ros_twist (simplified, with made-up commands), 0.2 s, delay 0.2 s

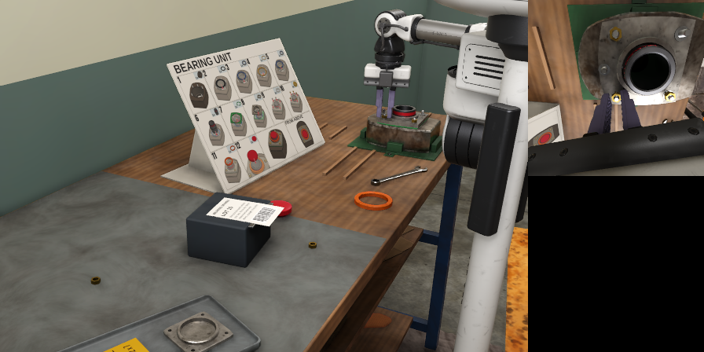R 701 -313 942, 0 0 -100, -82 -57 0, 16. Base. Camera -245 845 1360, 72 -58 -38, -63 -78 0

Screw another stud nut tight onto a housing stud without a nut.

twist: {linear: {x: -0.013, y: 0.093, z: 0.048}, angular: {x: 0.01, y: -0.01, z: 0.13}}
gripper: {position: 0.024}
cmd_vel: {linear: {x: 0.000, y: 0.000}, angular: {z: 0.00}}
